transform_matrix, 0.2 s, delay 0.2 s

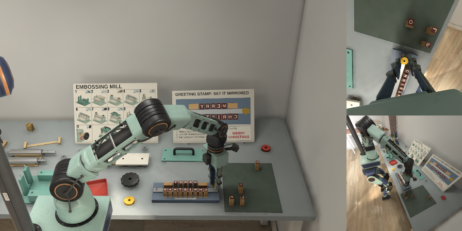R 287 -491 871, 0 0 -100, -86 -52 0, 24. Base. Camera -854 -426 2015, 81 7 -58, 5 -100 -4
matrix: 0.519 -0.855 0.000 0.287 -0.855 -0.519 -0.004 -0.491 0.003 0.003 -1.000 0.871; gripper: 0.024
base: 0.000 0.000 0.000

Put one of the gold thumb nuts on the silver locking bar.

matrix: 0.515 -0.857 0.002 0.287 -0.857 -0.515 -0.002 -0.492 0.002 -0.001 -1.000 0.869; gripper: 0.019
